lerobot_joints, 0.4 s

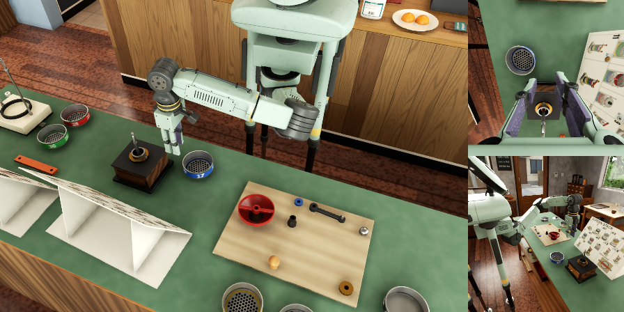R joints -27 115 67 102 -120 -105 9, 592 -225 1011, 1 -1 -100, 100 -5 1, 34. Torso joints 562. Base. Camera 1274 217 1812, -63 -24 -74, -33 94 -2
{"j1.pos": -26.9, "j2.pos": 115.2, "j3.pos": 66.9, "j4.pos": 101.9, "j5.pos": -120.2, "j6.pos": -104.5, "j7.pos": 8.5, "grip.pos": 28, "t1.pos": 561.9, "forward.pos": 0.0, "left.pos": 0.0, "turn_left.pos": 0.0}

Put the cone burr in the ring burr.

{"j1.pos": -45.1, "j2.pos": 108.5, "j3.pos": 62.9, "j4.pos": 111.7, "j5.pos": -118.3, "j6.pos": -106.6, "j7.pos": 16.4, "grip.pos": 28, "t1.pos": 561.5, "forward.pos": -0.2, "left.pos": 0.1, "turn_left.pos": 0.0}
